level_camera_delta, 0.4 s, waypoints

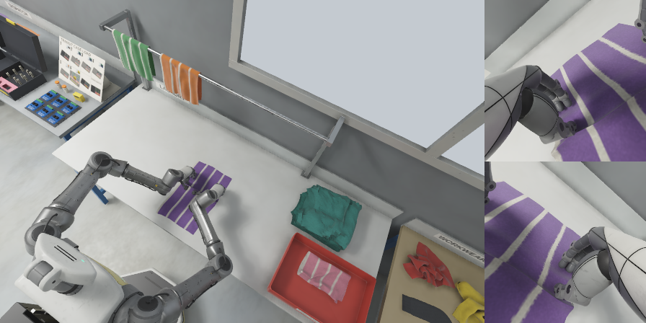R -4 1445 664, 2 100 5, 50 -5 86, 28, tips 15 30 133, 25 74 135, 7 75 135, -12 73 131. L -167 1445 759, 3 100 4, -50 5 -86, 27, tips 15 -31 133, 24 -73 135, 6 -75 135, -11 -73 132. Base. Camera 1461, 9 84 53, 99 -11 0

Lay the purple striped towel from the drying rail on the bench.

R502504501500500500472t503527492i498484496m500490497r500496500 L500504501500500500493t501494499i500505499m500504499r500505500 B500500500
